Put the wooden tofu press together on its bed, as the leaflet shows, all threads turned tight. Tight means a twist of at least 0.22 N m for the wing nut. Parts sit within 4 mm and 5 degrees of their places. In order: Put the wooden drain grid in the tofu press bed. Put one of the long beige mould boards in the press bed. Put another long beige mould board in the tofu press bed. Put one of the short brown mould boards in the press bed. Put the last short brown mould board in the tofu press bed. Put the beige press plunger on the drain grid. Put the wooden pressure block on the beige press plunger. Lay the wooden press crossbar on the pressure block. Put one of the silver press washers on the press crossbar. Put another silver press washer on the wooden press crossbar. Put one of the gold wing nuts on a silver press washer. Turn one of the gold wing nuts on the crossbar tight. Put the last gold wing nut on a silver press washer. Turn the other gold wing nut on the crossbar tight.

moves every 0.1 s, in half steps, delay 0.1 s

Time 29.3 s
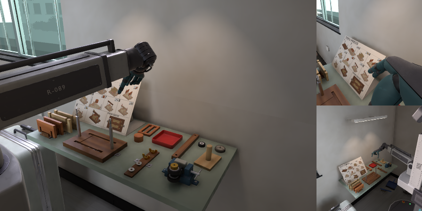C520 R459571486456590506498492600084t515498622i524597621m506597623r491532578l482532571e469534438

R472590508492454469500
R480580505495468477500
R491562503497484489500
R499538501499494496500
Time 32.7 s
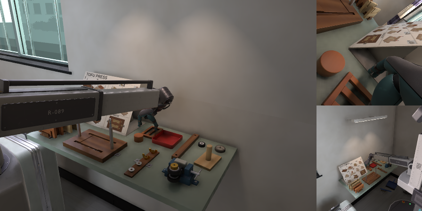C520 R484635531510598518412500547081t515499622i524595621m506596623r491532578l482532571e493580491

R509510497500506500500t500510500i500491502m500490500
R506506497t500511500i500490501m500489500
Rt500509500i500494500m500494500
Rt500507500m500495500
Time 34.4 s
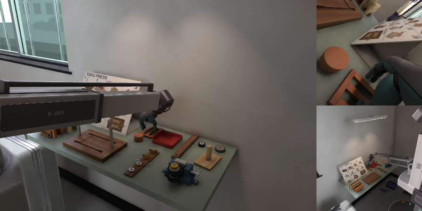C520 R485640530510598518413500550049t516515622i524579623m506580623r491532578l482532570e493584490

R501514499
hold
Rt499500500
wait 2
Rt500503500i500496500m500497500
Rt500504500i500495500m500495500
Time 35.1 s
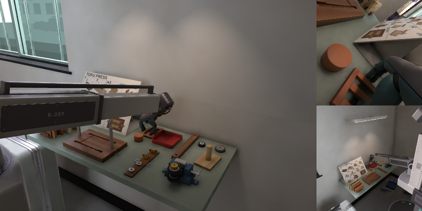C520 R485641530510598518413500550048t515516622i524579623m506580623r491532578l482532570e493585490

Rt500504500
Ri500495500m500495500
Rt500498500i500495500m500501500
Ri500494500m500501500
Ri500494500
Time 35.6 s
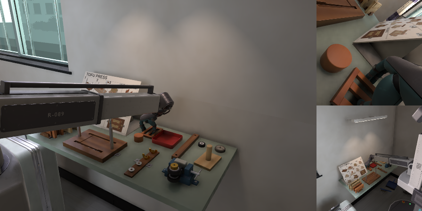C520 R485641530510598518413500550045t515516622i524576623m506577623r491532578l482532570e493585490

Ri500493500
Rt500502500i500497500m500499500
Rt501507499i500495499m500496499r500499499l501500499
Rt501512498i499493499m500494499r500499496l501499496
Rt501514498i499491499m500494499l502499496
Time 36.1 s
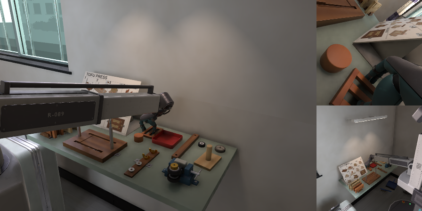C520 R485641530510598518413500550042t515517622i524574623m506575623r491531577l482532569e493585490

Rt501512498m500495499r500499496l502499496
Rt501513498i499489499m500494499r500499496l502500496
Rr500499496l501499496
Rr500499496l501499496
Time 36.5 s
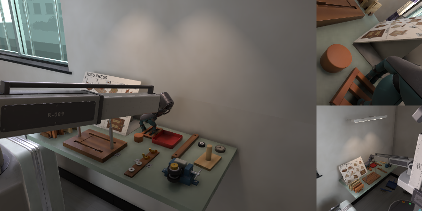C520 R485641530510598518413500550041t515518622i524574624m507574623r492530572l483531563e493585490

Ri499490498r500499496l501499496
R503488500
R503458500r500499496l500500498
R500424500t500510498i500493499m500497499r500499496l500501498
R500398500r500500496
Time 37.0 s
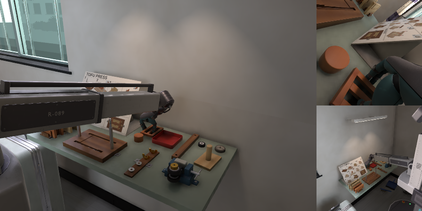C520 R485634530510598518413500550041t515517622i524573623m507574623r492529568l483530559e493577490

R499384499500502500500t500511498m500496499r500500496l500501499
R496382499500506500500t501513498i499492499
R483384497500516500500t502514497i499491499m499495499r500500497
R466390494500530500500l501500500
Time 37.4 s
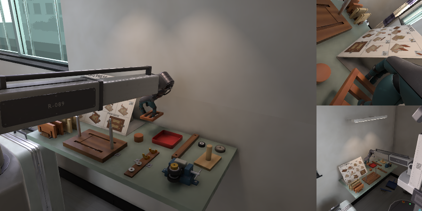C520 R484609530511598518415500553041t514517622i524573623m507574623r492529565l483531557e489555488

R449406491500542500500
R438430490500552500500
R431454489501558501500
R427474484501560501500
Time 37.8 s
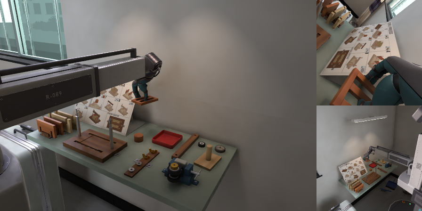C520 R472591528517598512438501578041t515518622i524573623m506574623r492529564l483531556e469541479

R425494477500560500500
R423514469500560500500
R423534460501558499500
R425554453501556499500
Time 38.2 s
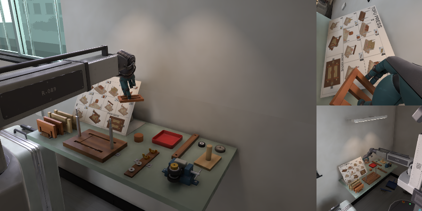C520 R455591522520598504479500598041t515518622i524573623m506574623r492529564l483531556e442543469

R426568449500552500500
R430578448500548500500
R433580448501544501500
R435580446501544501500
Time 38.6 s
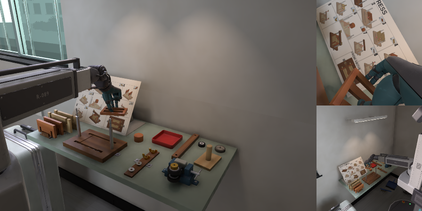C520 R439607511521598497517499598041t515518622i524573623m506574623r492529564l483531556e420557459

R437580449500544500500
R442580454500540500500
R457572464499530501500
R479556481499518501500
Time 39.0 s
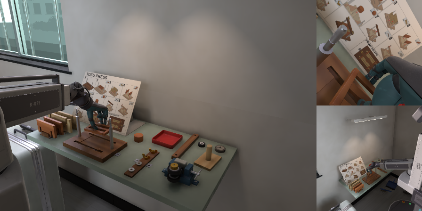C520 R425625500520598492546498589041t515518622i524573623m506574623r492529564l483531556e403571453

R494538494
R501520499
R501508499t502509498i499493499m500496499
hold
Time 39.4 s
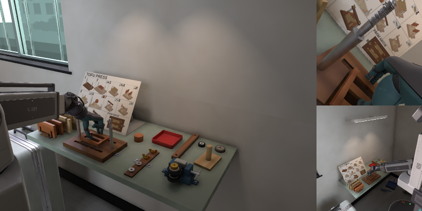C520 R423632498519598490551499586041t515518622i524573623m506574623r492529564l483531556e402575453

hold
Rt501510498m500497499
hold
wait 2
R504500501
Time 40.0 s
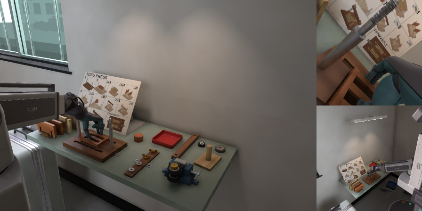C520 R423632498519598490551499586041t515517622i524573623m506574623r492529564l483531556e402575453

Rt501513498i499492499m500496499
Rt501514498
Ri499491499m500495499
Rt500510498i499493499m500497499
hold
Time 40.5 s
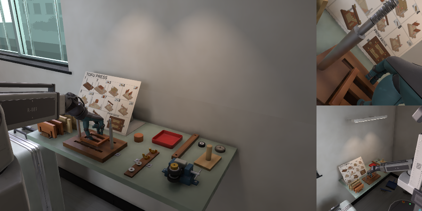C520 R423632498519598490551499586041t515517622i524573623m506574623r492529564l483531556e402575453

R503506500499502501500
R503514500t501510498
R503514500
R503510500t502513498i499493499m500496499
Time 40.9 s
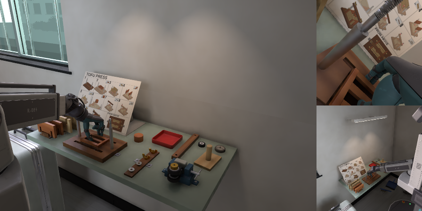C520 R423634498518598489551500586041t515517622i524573623m507574622r492529564l483531556e402577454

R503508500t502514498i499492499
R503508500m500495499
Ri499491499
Rt501510498i499493499m500497499
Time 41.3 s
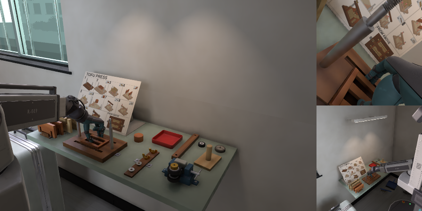C520 R423636498518598489551500586041t515517622i524573623m507574622r492529564l483531556e402578454

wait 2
Rt501505500i500496500m500498500r500500499
Rt500501500i501500500m500500501r500499500
Rt500499500i500501500m500501500r499500500
Rr500500499
Rt500499500i499501500m500501500r500501500
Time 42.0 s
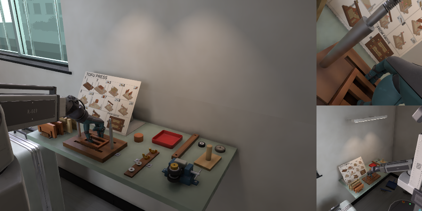C520 R423636498518598489551500586045t515515622i524575623m507575623r492529565l483531557e402578454

Ri500501500m500502500
Rt500497500i500503500m500503500
Rt500498500r500500499
Rt500499500r500500501l500500501
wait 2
Rl500500501
Rt500501500
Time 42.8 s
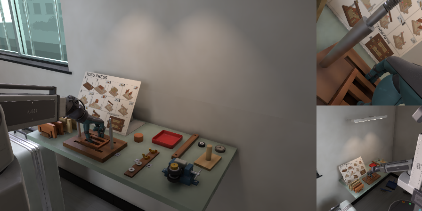C520 R423636498518598489551500586048t515514622i524577623m507578623r492529566l483531558e402578454

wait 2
R501472501t500504500i500495500m500497500r499502512l499502513
R501440501t500508500i500493500m500493500
R500412500t500511500i500493500m500490500
R497394503499500499500t500510500i500493500m500496500l500501504
